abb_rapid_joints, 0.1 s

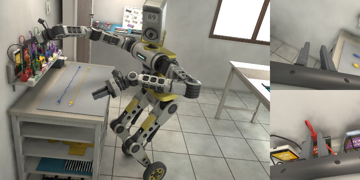R joints 107 13 -101 40 -132 65 67, 756 -261 332, 77 -47 -43, -52 -85 0, 11. L joints 105 75 -106 124 -141 41 63, 535 264 215, 89 -19 -42, -21 -98 0, 26. Torso joints 292. Base. Camera 961 1220 792, -51 -74 -45, -85 51 13
T_ROB_R: MoveAbsJ [106.6,13.3,-100.6,39.9,-131.6,65.4,66.9], vmax, fine, tool0;
T_ROB_R: g_MoveTo 11.2;
T_ROB_L: MoveAbsJ [105.5,74.9,-105.6,123.7,-141.3,41.2,63.2], vmax, fine, tool0;
T_ROB_L: g_MoveTo 25.7;
Set_torso [292.1];
Set_base [0.0,0.0,0.0];

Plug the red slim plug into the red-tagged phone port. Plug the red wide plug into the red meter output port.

T_ROB_R: MoveAbsJ [106.6,13.4,-100.6,40.0,-131.5,65.4,66.9], vmax, fine, tool0;
T_ROB_R: g_MoveTo 0.0;
T_ROB_L: MoveAbsJ [105.5,74.9,-105.6,123.7,-141.3,41.1,63.2], vmax, fine, tool0;
Set_base [0.1,-0.1,0.0];
